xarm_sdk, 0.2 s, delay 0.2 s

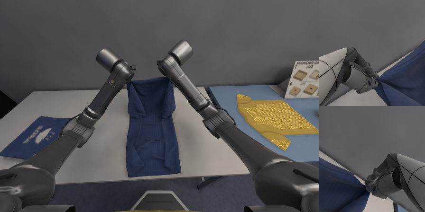R 729 -57 293, 18 1 -98, 98 7 18, 0, tips 18 45 133, 27 57 136, 3 48 134, -12 50 131. L 712 189 274, 18 1 -98, -98 -7 -18, 0, tips 17 -41 134, 26 -55 136, 7 -54 137, -11 -51 131. Base. Head 0 46. Camera 137 1 645, 69 0 -72, 0 -100 0
right.set_servo_cartesian([729.3, -56.6, 293.4, 169.5, 0.0, 94.3])
right.set_gripper_position(0)
right.move_thumb(17.7, 45.0, 133.4)
right.move_index(26.5, 56.6, 136.5)
right.move_middle(3.3, 48.3, 133.5)
right.move_ring(-11.5, 49.7, 130.8)
left.set_servo_cartesian([711.7, 188.9, 273.6, -169.6, -0.3, -86.2])
left.set_gripper_position(0)
left.move_thumb(16.9, -40.9, 134.5)
left.move_index(25.5, -54.7, 135.9)
left.move_middle(7.5, -53.5, 136.7)
left.move_ring(-11.1, -51.3, 131.3)
base.move(0.0, 0.0, 0.0)
head.move(0.1, 46.1)

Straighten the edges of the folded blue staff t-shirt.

right.set_servo_cartesian([767.6, -54.4, 242.3, 166.7, -0.1, 94.2])
right.move_thumb(22.1, 79.5, 114.1)
right.move_index(18.4, 30.0, 123.7)
right.move_middle(5.1, 42.1, 129.4)
right.move_ring(-11.5, 51.4, 131.4)
left.set_servo_cartesian([745.8, 190.1, 226.0, -166.8, -0.1, -86.1])
left.move_thumb(21.9, -79.9, 114.5)
left.move_index(19.0, -30.9, 123.7)
left.move_middle(5.3, -39.4, 128.5)
left.move_ring(-11.1, -51.9, 131.3)
head.move(0.2, 46.1)
